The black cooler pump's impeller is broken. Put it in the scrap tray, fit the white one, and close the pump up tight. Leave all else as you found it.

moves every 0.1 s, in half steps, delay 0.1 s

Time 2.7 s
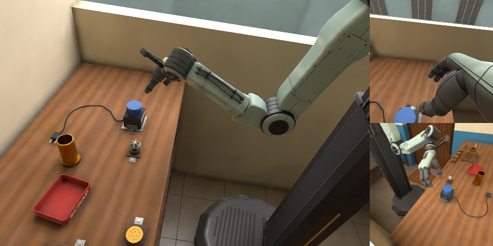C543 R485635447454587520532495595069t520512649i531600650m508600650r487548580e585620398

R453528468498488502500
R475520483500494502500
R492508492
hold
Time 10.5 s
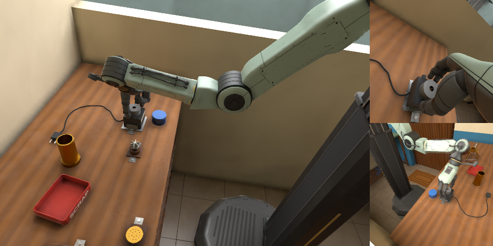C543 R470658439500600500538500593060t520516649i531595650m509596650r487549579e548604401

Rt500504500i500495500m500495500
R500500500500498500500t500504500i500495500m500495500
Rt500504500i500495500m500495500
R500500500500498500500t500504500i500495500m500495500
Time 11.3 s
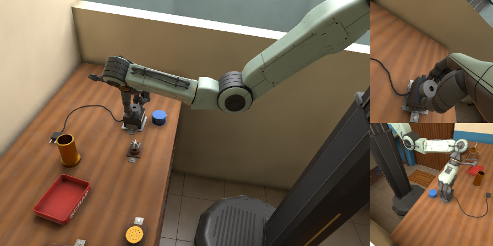C543 R470658439500600500536500593043t520524649i531585650m508586650r487549579e549604401

R500498500502496500500t503538488i498482495m499483494
R500498500502490500500r500500497
R500498500500482502500t503537488i498480495m500482494r500500497
R500498500500472502500r500500497
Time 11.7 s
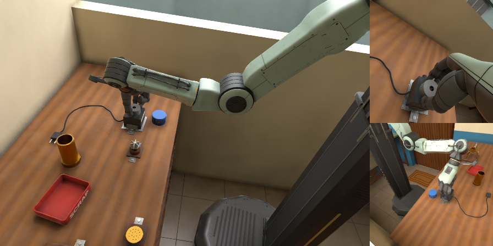C543 R470658439500600500531499595038t521527648i531584650m507584649r487549575e550605401

R498498500500458500500t500537488r500501497
R498498500500438500500i497480494r500501497
R498498500500426500500
R498498500500422502500r500501497
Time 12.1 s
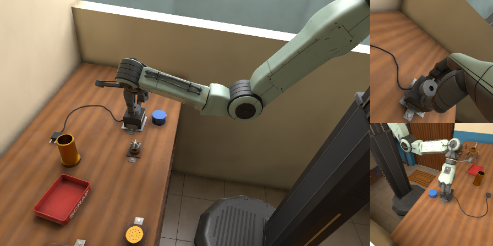C543 R471658439500600500500500600038t522527649i531584650m508584650r487550571e560611401

R500498500500424502500
R500498500500428502500
R500498500500432502500r500501499
R500498500500434502500
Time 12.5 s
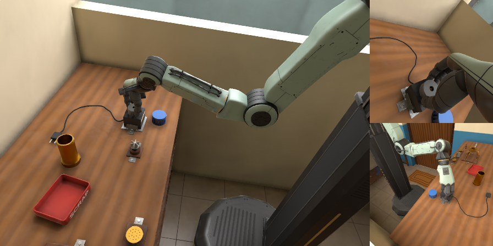C543 R470658439500600500445500584038t520526649i531584650m508584650r487551568e574617402

R500498500500438500500
R500498500500440500500
R500498500500438502500
R500498500500438502500
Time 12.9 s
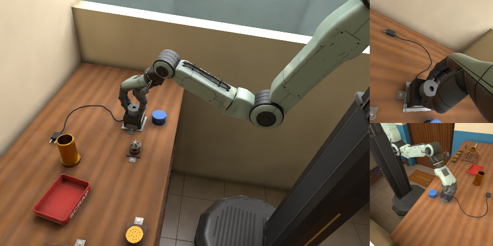C543 R470658439501600500412500548038t520526649i531584650m508584650r486551568e579619405

R500498502498440500500
R500498502498438500500
R500498500500436500500
R500498500500434500500
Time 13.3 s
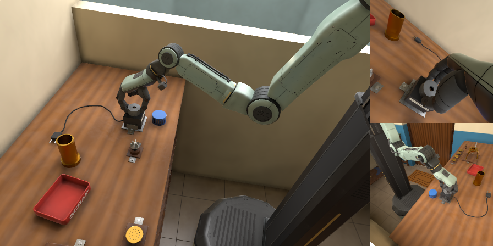C543 R470658439500600500400500503038t520526649i531584650m508584650r486551568e578618409

R500498502498432500500
R500498502498428498500
R498498500500424498500
R498500500500420498500
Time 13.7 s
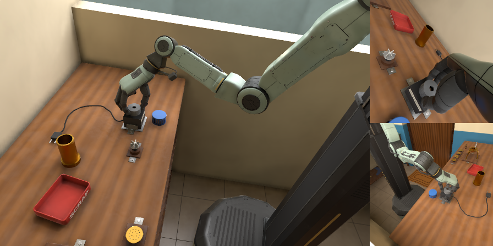C543 R470658439499600500412500452038t520526649i531584650m508584650r486551568e570613417

R500498500500420498500
R500498500498420498500
R498500500498422498500
R500498500500444498500
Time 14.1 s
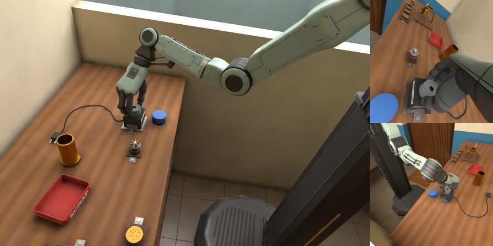C543 R470658439499600500455500411038t520526649i531584650m508584650r486551568e555603426

R500498500500476498500
R500498500500494498500
hold
Rt501535489i498481495
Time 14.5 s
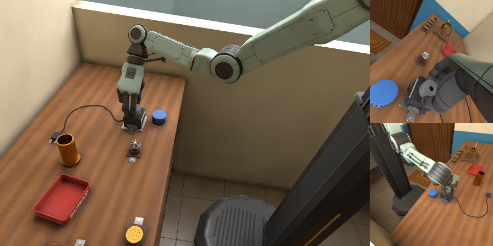C543 R470658439499600500479500402038t521526649i531584650m508584650r486551568e548596429

Rt500518496i499491498m500492497
R500498500500502498500t500499500i499500500m500499500
R500500500500504498500i499501500m500501500
R500500500500504498500
R500500500500506498500t499500500i500501500m500501500
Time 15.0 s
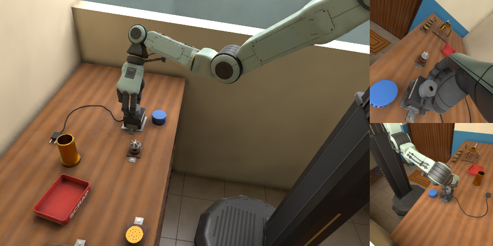C543 R470658439499600500478499402042t521524649i531585650m508585650r486551568e548596429

R500500500500510498500t500499500m500501500
R500500500500528498500t499496500i500505500m500505500r500499501
R502500500500556500500t499494499i500507499m500506499r500498506
R504502498500572500500t499497500r500497508
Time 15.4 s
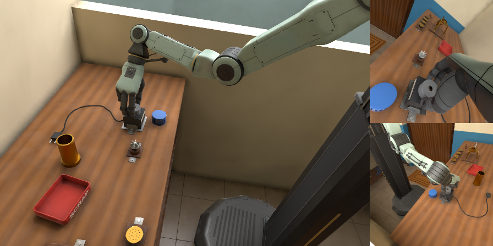C543 R470657439500600500467500406046t521522649i531588650m508588650r487551568e550599428

R504500498500576500500t499500500i500501500m500502500r500498508
R502500500500578500500r500499506
R500502500500578500500
R500502498500576500500m500499500
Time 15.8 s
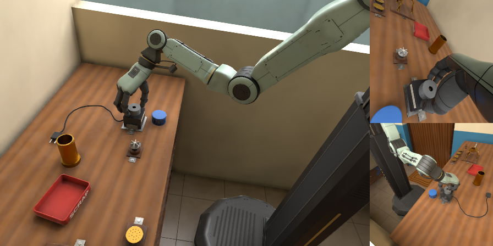C543 R470657439500600500421500439053t519520649i531592650m508592650r487548578e565610420

R500502498502572500500
R502502498502570500500
R500502498502566502500r500500501
R500502500502564502500
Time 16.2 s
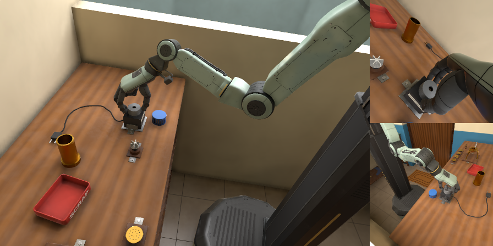C543 R470657439500600500401500490052t519520649i531592650m508592650r487548579e576617411

R500502500500564500500
R500502500500562500500
R500502498502560500500
R500500498502562498500
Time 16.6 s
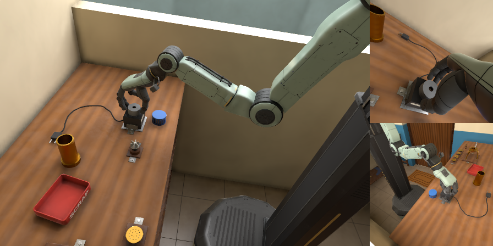C543 R470658439499600499407500538052t519520649i531592650m508592650r487548580e580619406

R500500500502562498500
R500502500502564498500
R500502500500566498500
R500500500500570498500
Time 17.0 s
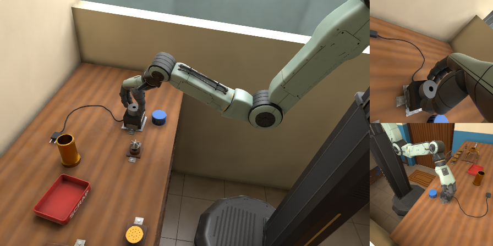C543 R470658439499600500435500576052t519520649i531592650m508592650r487548580e576618403

R500500500502574498500
R498502498502576498500
R498500498500578498500
R500500500500578498500
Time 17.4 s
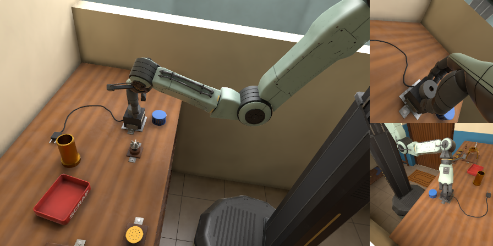C543 R470658439499600500485500599052t519520649i531592650m508592650r487548580e564613401

R500500500500576496500
R502498500500554496500
hold
R502500500500504498500
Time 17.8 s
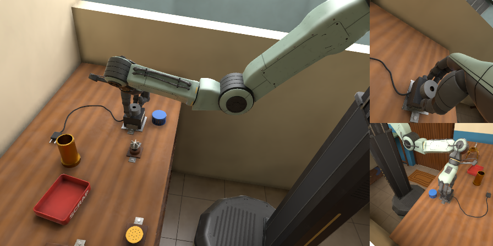C543 R470658439499600500536500593052t519520649i531592650m508592650r487548580e549604401

hold
Rt500501500i500499500m500499500
Rt500504500i500496500m500496500
R500500500500498500500t500505500i500495500m500495500
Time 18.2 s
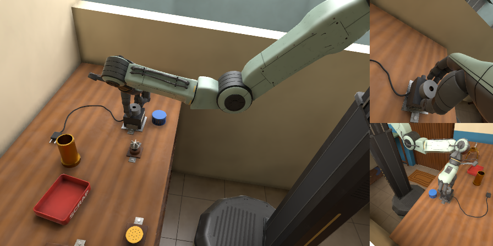C543 R470658439500600500538500592052t519520649i531591650m508591650r487548580e548604401

R500500500500496500500t500505500i500495500m500495500
Rt500504500i500495500m500495500
R500498500500496500500t500499500i500495500m500499500
Rt500509498i499496499m500495498r500501499
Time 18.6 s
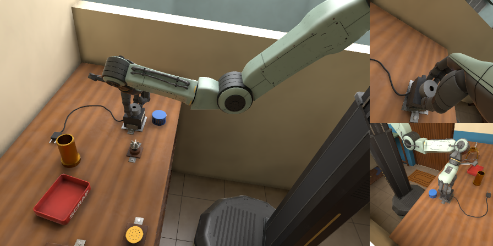C543 R470658439500600500537500593043t520524649i531586650m508587650r487548580e549604401

R500500500500494500500t501524494i498490497m499489496r500500497
R500500498500488500500t503537489i498483495m499483494r500500496
R500498500500468500500t503537488i498482495m499483494
R502498500500442500500t503537488i498481495m500482494r500500496
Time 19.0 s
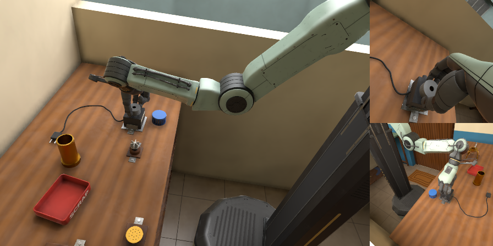C543 R470658439500600500531500595040t520526648i531585650m508585649r487548577e551605401

R502498500500428500500
R502498500500424500500r500500497
R500498500500424502500t502536488r500501497
R500498500500426502500
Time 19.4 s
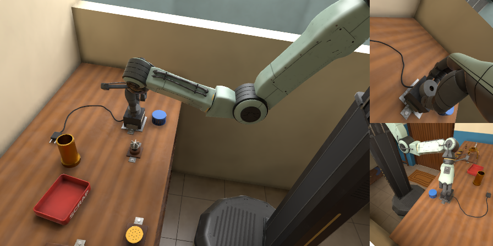C543 R470658439501600500481500598039t521527648i531584650m508585650r487548573e564613401

R502498502500428502500r500501497
R500498502500430502500
R500498502500434502500r500501498
R500498502498436502500
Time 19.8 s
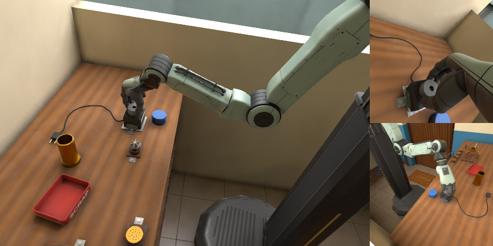C543 R470658439501600500432500574039t520527648i531584650m509585650r487550570e576618403

R500498502498438500500r500502498
R500498500500440500500
R500498500500440502500
R500498502498438502500
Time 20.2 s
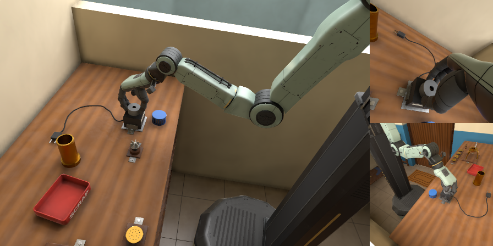C543 R471658439501600501406500534039t520527648i531584650m509585650r487552567e580619406

R498498502498438500500
R498498502498436500500
R498498502498432500500
R498498502498430500500
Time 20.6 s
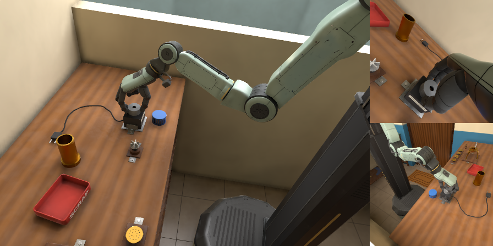C543 R471657439500600501401500487039t520527648i531584650m509585650r487552567e576617411

R498498500498426498500
R498498500498424498500
R498498500498424500500
R498498500498422500500
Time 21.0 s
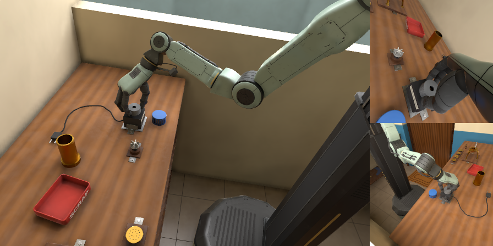C543 R471657439500600501423500436039t520527648i531584650m509585650r487552567e565610420

R498498500500422498500
R498498500500424498500
R498498500498450498500
R498498500498480498500
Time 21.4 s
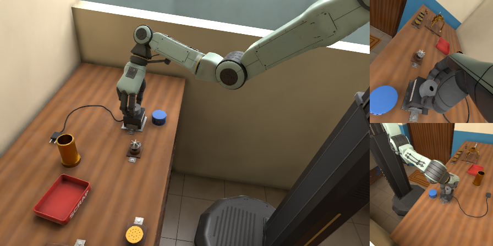C543 R471657439499600501471500404039t521527648i531584650m509585650r487552567e550599428

R500498498500496498500
Rt500536488
Rt500529492i498486497m499485495
R498498500t500512498i499494499m500494499
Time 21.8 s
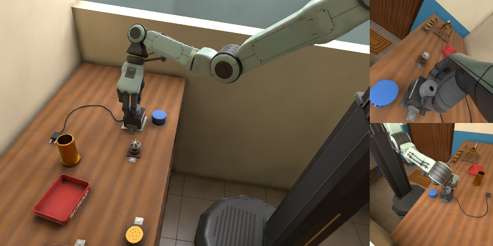C543 R471657439500600500479500402039t520527648i531584650m509585650r487552567e547596429

R498498500500502500500t501500500i500501500m501500500
R498498500500504500500t501500500m500501500
R500500500500506500500t500500499i500501500
R500500500500508500500m500501500
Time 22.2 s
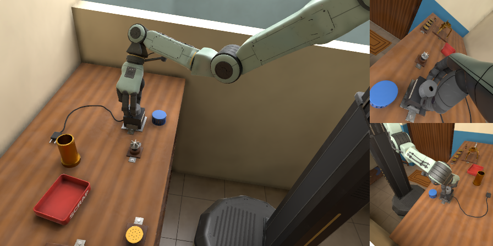C543 R470657439500600500478500403043t521524649i532586650m509587650r487552567e547596429

R500500500500510500500t500499500i500502500m500502500
R500500500500532500500t500495500i500506499m500506499r500499502
R500500500500560500500i499507500m500505500r500499506
R502500498500576500500t499497500i499503500m500502500r500499506
